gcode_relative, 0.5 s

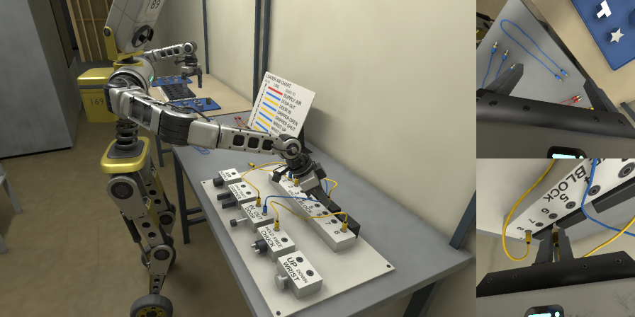R 629 -494 979, 57 -13 -81, 22 97 0, 11. L 260 440 1067, 0 0 -100, 64 77 0, 110. Base. Camera 282 -1121 1491, 12 86 -49, 99 -14 0

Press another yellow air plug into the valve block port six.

T1 G91 G1 X-0.1 Y-0.4 Z-25.3 A0.0 B0.0 C0.0 S0.0
